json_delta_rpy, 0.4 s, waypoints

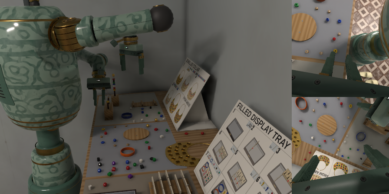R 364 -183 286, 0 0 -100, 0 100 0, 110. L 244 -68 130, -35 -36 -87, -73 68 2, 26. Base. Camera -505 -1141 591, 67 67 -32, 70 -71 -4

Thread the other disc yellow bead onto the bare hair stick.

{"right": {"position": {"x": 0.1, "y": 0.3, "z": 0.0}}, "left": {"position": {"x": -11.2, "y": -33.6, "z": -85.9}, "rotation": {"roll": -0.3, "pitch": -0.2, "yaw": 21.9}}}
